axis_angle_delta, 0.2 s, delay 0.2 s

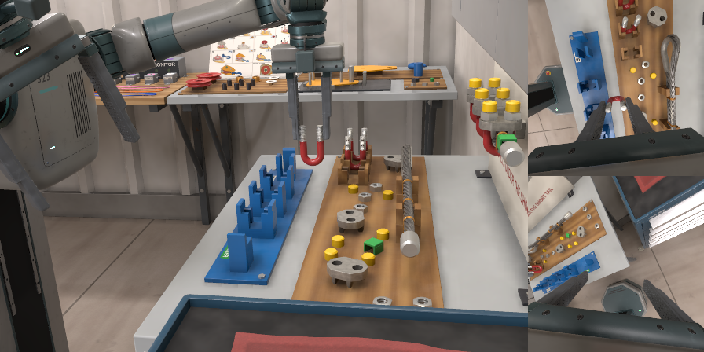R 418 -404 239, 24 27 -93, -46 -81 -36, 128. L 596 86 147, 1 1 -100, 100 6 1, 46. Camera 818 -1006 447, -27 91 -33, 96 26 -6

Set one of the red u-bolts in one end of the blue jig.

right position: 0.0 0.0 0.0
left position: -5.3 -11.2 0.4; rotation: -0.82 0.56 -0.14 0.3; gripper: 3.6
